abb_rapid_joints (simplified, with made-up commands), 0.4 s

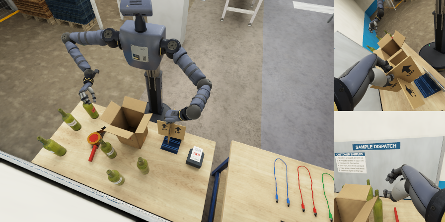R joints 62 82 -95 131 -42 -36 155, 498 -222 461, 55 61 -57, 81 -24 53, 27, tips 15 26 124, 23 67 125, 6 67 125, -10 40 66, -21 39 59. L joints 60 53 -37 77 107 -105 -73, 519 333 489, 0 -6 -100, 13 99 -6, 0, tips 16 -39 123, 24 -53 125, 7 -51 125, -10 -43 56, -22 -41 51. Torso joints 858. Base. Camera 984 422 1320, -53 -13 -84, -26 96 1
T_ROB_R: MoveAbsJ [62.1,81.9,-94.7,131.4,-42.3,-35.6,154.8], v10, fine, tool0;
T_ROB_R: g_MoveTo 26.5;
T_ROB_R: Set_thumb [14.8,25.7,124.4];
T_ROB_R: Set_index [23.4,67.0,125.5];
T_ROB_R: Set_middle [6.3,67.5,125.5];
T_ROB_R: Set_ring [-10.2,40.3,65.8];
T_ROB_R: Set_little [-21.2,39.2,59.5];
T_ROB_L: MoveAbsJ [60.5,53.1,-37.2,76.9,106.7,-104.5,-73.3], v10, fine, tool0;
T_ROB_L: g_MoveTo 0.0;
T_ROB_L: Set_thumb [16.2,-39.2,123.4];
T_ROB_L: Set_index [24.3,-53.0,125.3];
T_ROB_L: Set_middle [6.9,-50.6,124.5];
T_ROB_L: Set_ring [-10.0,-42.9,56.2];
T_ROB_L: Set_little [-21.8,-41.4,51.2];
Set_torso [857.8];
Set_base [0.0,0.0,0.0];

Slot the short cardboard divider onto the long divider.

T_ROB_R: MoveAbsJ [61.9,82.0,-94.7,131.1,-43.0,-35.5,155.5], v10, fine, tool0;
T_ROB_R: g_MoveTo 26.4;
T_ROB_R: Set_thumb [14.5,25.5,124.4];
T_ROB_R: Set_index [23.3,67.2,125.4];
T_ROB_R: Set_middle [6.2,67.3,125.5];
T_ROB_R: Set_ring [-10.2,40.2,65.8];
T_ROB_R: Set_little [-21.1,39.2,58.9];
T_ROB_L: MoveAbsJ [73.7,52.9,-40.8,77.2,111.5,-107.1,-61.0], v300, fine, tool0;
T_ROB_L: Set_thumb [14.4,-58.2,115.4];
T_ROB_L: Set_index [22.3,-44.0,122.3];
T_ROB_L: Set_middle [5.3,-40.8,119.0];
T_ROB_L: Set_ring [-10.2,-42.8,55.9];
T_ROB_L: Set_little [-21.2,-40.6,51.9];
